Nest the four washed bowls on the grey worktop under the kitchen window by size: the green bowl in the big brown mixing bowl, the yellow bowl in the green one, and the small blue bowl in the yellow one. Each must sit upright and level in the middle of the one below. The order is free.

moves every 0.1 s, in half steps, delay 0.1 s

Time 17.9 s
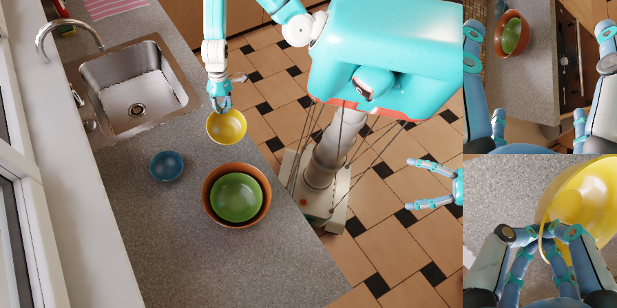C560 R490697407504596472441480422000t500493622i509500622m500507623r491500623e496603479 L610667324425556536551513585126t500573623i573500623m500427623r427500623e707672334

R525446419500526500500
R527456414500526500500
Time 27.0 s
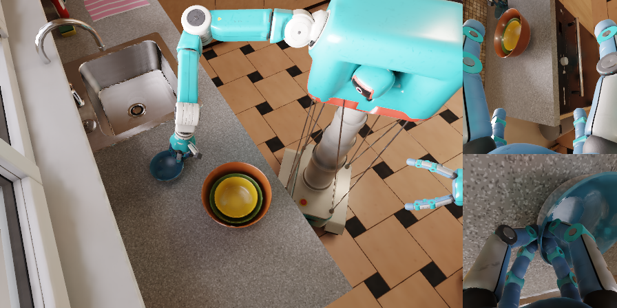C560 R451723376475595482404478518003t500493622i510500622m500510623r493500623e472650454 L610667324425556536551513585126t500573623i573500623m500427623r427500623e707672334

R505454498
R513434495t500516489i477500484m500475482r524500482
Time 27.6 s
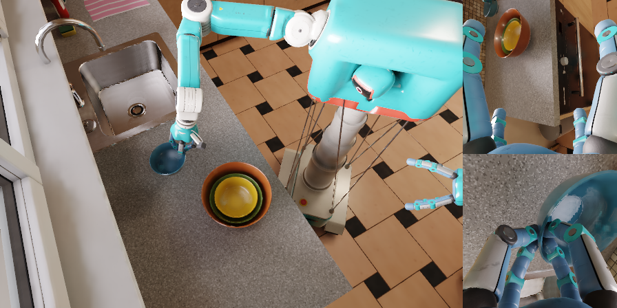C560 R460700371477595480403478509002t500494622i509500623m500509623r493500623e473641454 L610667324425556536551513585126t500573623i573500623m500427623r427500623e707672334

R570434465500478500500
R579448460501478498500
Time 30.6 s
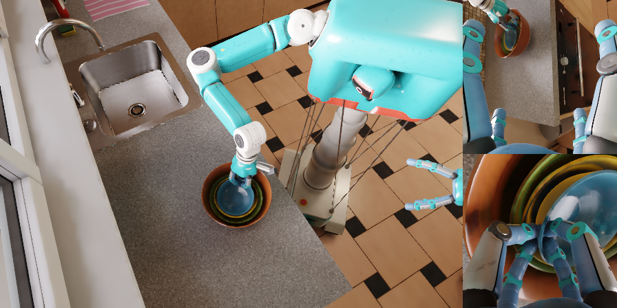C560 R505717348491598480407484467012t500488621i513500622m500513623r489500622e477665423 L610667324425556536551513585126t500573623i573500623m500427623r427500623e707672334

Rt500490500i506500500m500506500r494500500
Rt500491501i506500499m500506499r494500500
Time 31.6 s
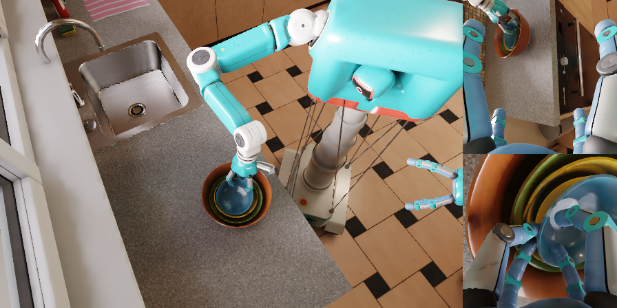C560 R505717349491598480407484466023t500491623i529500622m500528623r490500623e477665423 L610667324425556536551513585126t500573623i573500623m500427623r427500623e707672334

R497470501t500494501m500500499r495500500
R497446501t500494501i501500500m500502500r493500500
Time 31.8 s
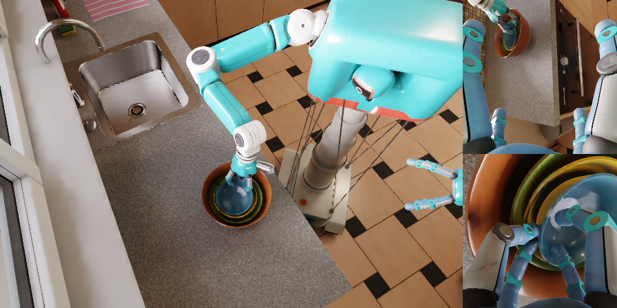C560 R505714348491598480407484466026t500488623i529500622m500528623r488500623e477663423 L610667324425556536551513585126t500573623i573500623m500427623r427500623e707672334

R495428507t500494500i503500500m500504500r493500500
R492416514497506503500t500485499i509500500m500509500r486500500
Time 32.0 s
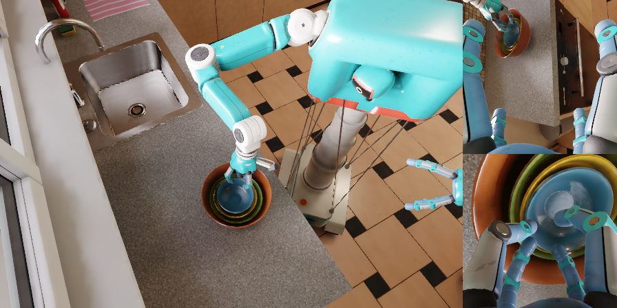C560 R504707349490597480407484467031t500485624i530500622m500529623r484500623e476660423 L610667324425556536551513585126t500573623i573500623m500427623r427500623e707672334

R487410520492512503500t500478499i518500500m500516500r479500500
R478410530491514505500t500474500i525500501m500523500r473500500
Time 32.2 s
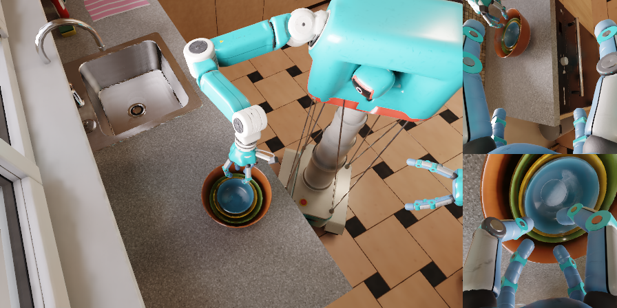C560 R503697351488597478406482471048t500474623i536500622m500535623r476500623e475655426 L610667324425556536551513585126t500573623i573500623m500427623r427500623e707672334

R472416538491514505500t500480500i520500501m500518500r478500500
R467432545491514505500t500488500i510500500m500509500r486500500
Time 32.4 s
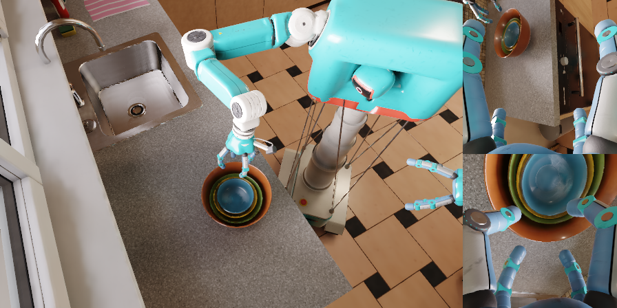C560 R500688355485596475405479477077t500459623i551500624m500549623r460500623e473649430 L610667324425556536551513585126t500573623i573500623m500427623r427500623e707672334

R465448546492512503500i501500500m500500499
R470468539495508502500i496500500m500496500
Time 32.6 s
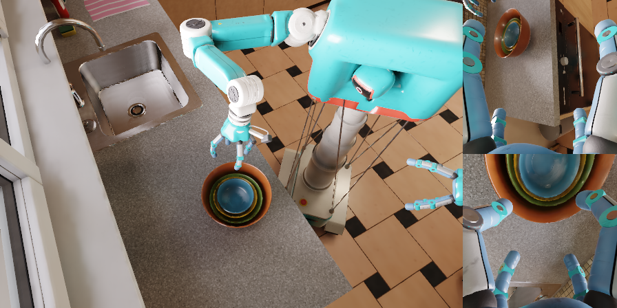C560 R496682360482595473404477482083t500454623i554500623m500551623r455500623e472644437 L610667324425556536551513585126t500573623i573500623m500427623r427500623e707672334

R478484530497506501500i494500500m500495500
R489492515i493500500
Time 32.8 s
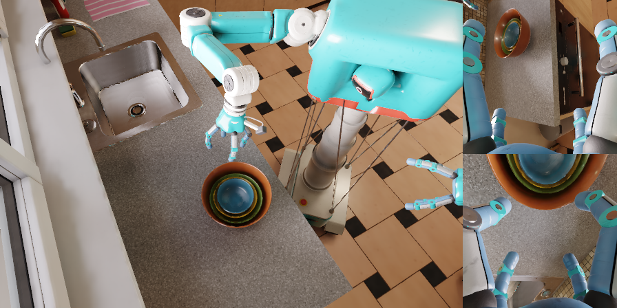C560 R493681363481594472404476485081t500454623i551500623m500548623r454500623e472641442 L610667324425556536551513585126t500573623i573500623m500427623r427500623e707672334

R496496505
hold
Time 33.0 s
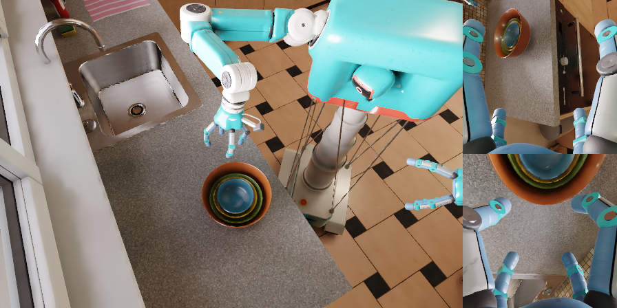C560 R493680364481594472404476485079t500454623i547500623m500547623r454500623e472641443 L610667324425556536551513585126t500573623i573500623m500427623r427500623e707672334

Ri499500500
hold
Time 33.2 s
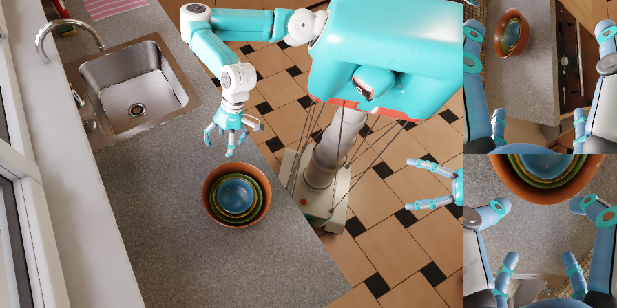C560 R492680364481594472404476485079t500454623i546500623m500546623r454500623e472641443 L610667324425556536551513585126t500573623i573500623m500427623r427500623e707672334

hold
hold
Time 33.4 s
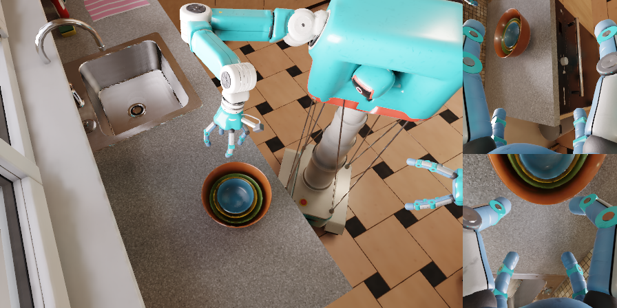C560 R493680364481594472404476485079t500454623i546500623m500546623r454500623e472641443 L610667324425556536551513585126t500573623i573500623m500427623r427500623e707672334

hold
hold
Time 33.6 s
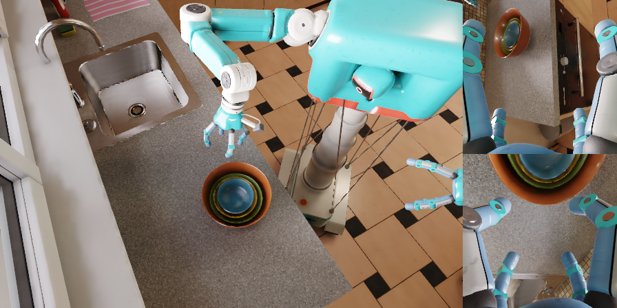C560 R493680364481594472404476485079t500454623i546500623m500546623r454500623e472641443 L610667324425556536551513585126t500573623i573500623m500427623r427500623e707672334

hold
hold
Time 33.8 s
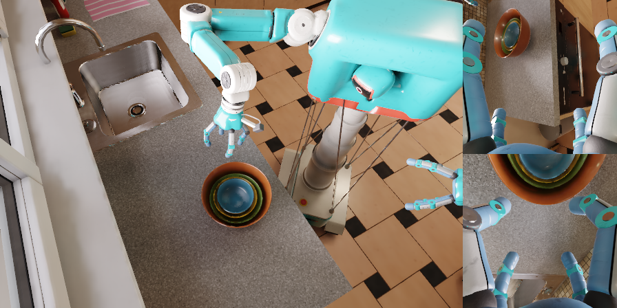C560 R493680364481594472404476485079t500454623i546500623m500546623r454500623e472641443 L610667324425556536551513585126t500573623i573500623m500427623r427500623e707672334

done
